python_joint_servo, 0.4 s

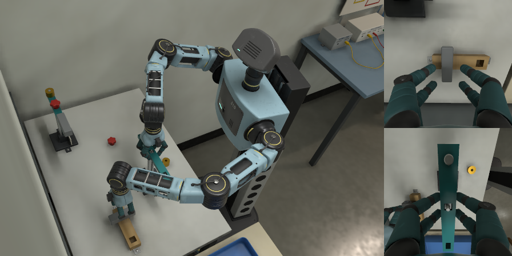R joints 109 3 -97 79 109 -88 -118, 446 62 1019, 0 1 -100, -98 -20 0, 21, tips 19 -18 131, 19 19 131, -19 19 131, -19 -19 131. L joints 89 30 -93 63 -89 86 135, 593 204 911, 0 0 -100, -19 98 0, 43, tips 19 30 131, 19 -30 131, -19 -30 131, -19 30 131. Torso joints 670. Base. Camera 698 829 2125, -30 -58 -76, -94 33 12
right.servo_j([1.894, 0.059, -1.695, 1.372, 1.910, -1.530, -2.056])
right.gripper.move(0.021)
right.move_thumb(0.019, -0.018, 0.131)
right.move_index(0.019, 0.019, 0.131)
right.move_middle(-0.019, 0.019, 0.131)
right.move_ring(-0.019, -0.019, 0.131)
left.servo_j([1.556, 0.519, -1.628, 1.107, -1.557, 1.507, 2.354])
left.gripper.move(0.043)
left.move_thumb(0.019, 0.030, 0.131)
left.move_index(0.019, -0.030, 0.131)
left.move_middle(-0.019, -0.030, 0.131)
left.move_ring(-0.019, 0.030, 0.131)
torso.move(0.670)
base.move(0.000, 0.000, 0.000)

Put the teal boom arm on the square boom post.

right.servo_j([1.890, 0.060, -1.696, 1.370, 1.907, -1.528, -2.058])
right.gripper.move(0.020)
right.move_thumb(0.019, -0.020, 0.131)
right.move_index(0.019, 0.020, 0.131)
right.move_middle(-0.019, 0.020, 0.132)
left.servo_j([1.555, 0.518, -1.628, 1.105, -1.557, 1.507, 2.353])
left.move_thumb(0.019, 0.029, 0.131)
base.move(0.000, 0.000, 0.001)
